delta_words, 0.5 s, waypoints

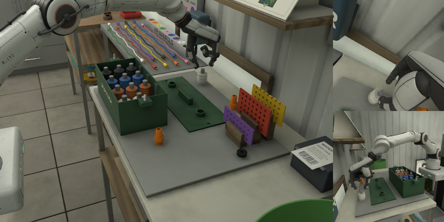R 149 509 1194, 7 100 0, 97 -7 22, 22, tips 21 36 177, 21 97 178, 9 61 105, -14 57 94, -30 55 85. Base. Camera 612, 0 52 85, 100 0 0

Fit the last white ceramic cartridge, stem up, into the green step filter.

R left 1 down 21 tipaway 0 close 15t500509500i501487500m500500500r500500500l500500500 B500500500
